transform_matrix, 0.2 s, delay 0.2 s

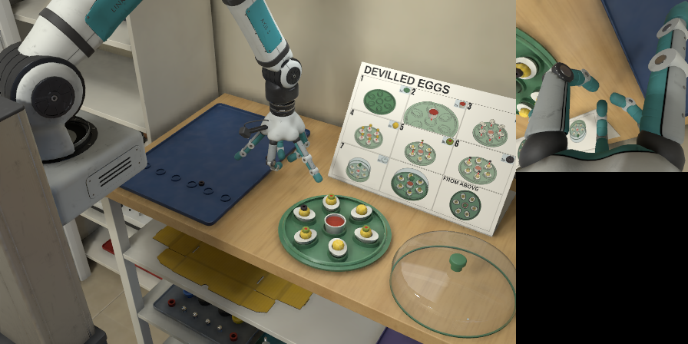R 559 -147 71, -1 0 -100, 100 8 -1, 26, tips 0 -21 133, 108 -35 133, 12 17 133, -12 17 132, -113 -37 129. Base. Camera -402 -757 867, 66 47 -58, 56 -83 -4
matrix: -0.083 0.997 -0.008 0.559 0.997 0.083 -0.003 -0.147 -0.002 -0.009 -1.000 0.071; gripper: 0.026; thumb: 0.000 -0.021 0.133; index: 0.108 -0.035 0.133; middle: 0.012 0.017 0.133; ring: -0.012 0.017 0.132; little: -0.113 -0.037 0.129
base: 0.000 0.000 0.000

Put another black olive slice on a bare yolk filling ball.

matrix: -0.084 0.996 -0.004 0.623 0.996 0.084 0.003 -0.066 0.003 -0.004 -1.000 0.062; index: 0.111 -0.036 0.130; middle: 0.012 0.016 0.133; little: -0.112 -0.037 0.129
